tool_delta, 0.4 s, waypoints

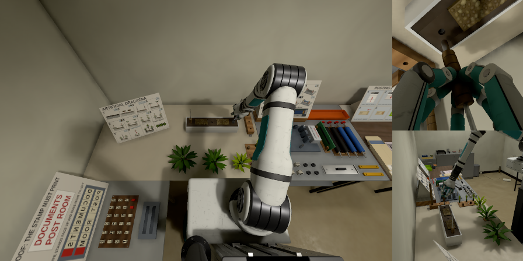R 300 851 697, 0 88 48, 0 -48 88, 19, tips 0 -16 146, 15 -5 146, 11 15 147, -11 15 147, -15 -5 147. Base. Head 0 57. Camera 1048, 0 84 54, 100 0 0

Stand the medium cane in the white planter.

R503491516500500500485t500513493i483506490m486483488r512483488l517506489 B500500500
